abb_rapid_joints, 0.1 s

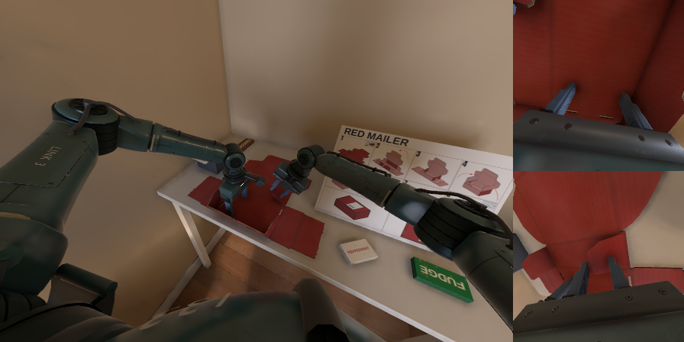R joints 72 8 -83 63 81 -63 67, 554 64 37, 11 40 -91, -24 -88 -42, 34. L joints 96 36 -122 93 94 -62 -50, 476 196 15, 0 0 -100, -97 25 0, 80. Torso joints 352. Base. Camera 108 22 509, 73 21 -65, 27 -96 0
T_ROB_R: MoveAbsJ [72.0,7.9,-83.1,63.1,81.4,-62.8,67.3], vmax, fine, tool0;
T_ROB_R: g_MoveTo 34.3;
T_ROB_L: MoveAbsJ [96.1,36.5,-122.1,93.4,93.7,-61.5,-49.7], vmax, fine, tool0;
T_ROB_L: g_MoveTo 79.7;
Set_torso [351.5];
Set_base [0.0,0.0,0.0];

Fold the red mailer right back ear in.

T_ROB_R: MoveAbsJ [76.7,4.8,-85.8,58.1,84.1,-70.4,67.0], vmax, fine, tool0;
T_ROB_R: g_MoveTo 30.3;
T_ROB_L: MoveAbsJ [94.2,36.0,-122.7,92.3,93.0,-59.5,-50.2], vmax, fine, tool0;
T_ROB_L: g_MoveTo 79.4;
Set_torso [350.2];
Set_base [0.2,0.1,0.0];
